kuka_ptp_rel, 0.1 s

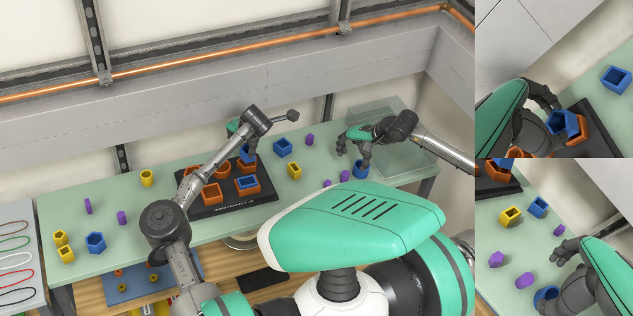R joints 101 83 -76 116 -96 62 -163, 538 -310 890, 1 2 -100, 95 30 1, 60, tips 15 9 125, 24 84 125, 6 84 125, -10 40 66, -21 39 60. L joints 107 10 -78 73 56 -82 58, 658 -50 914, 0 0 -100, -100 6 0, 32, tips 15 -22 124, 24 -69 125, 7 -69 125, -10 -42 56, -22 -42 51. Torso joints 131. Base. Camera -303 346 1975, 64 -24 -73, -36 -93 0

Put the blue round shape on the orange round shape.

R: PTP_REL {A1 -0.53, A2 0.99, A3 -0.04, A4 -0.71, A5 0.98, A6 -0.65, A7 -2.11}
R: GRIP(60.1)
L: GRIP(17.2)
